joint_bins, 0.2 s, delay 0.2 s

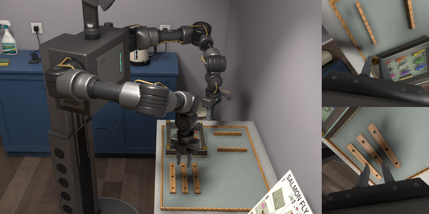R joints 94 7 -115 94 -65 2 89, 499 -74 912, 0 0 -100, 100 -4 0, 34. L joints 93 42 -110 104 -72 -3 136, 500 315 924, 0 0 -100, -26 -97 0, 21. Torso joints 795. Base. Camera 872 -1244 1850, -33 81 -48, 92 39 1

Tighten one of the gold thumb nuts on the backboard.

132 120 121 133 136 129 59 78 127 133 129 136 126 126 150 0 128 128 128 128
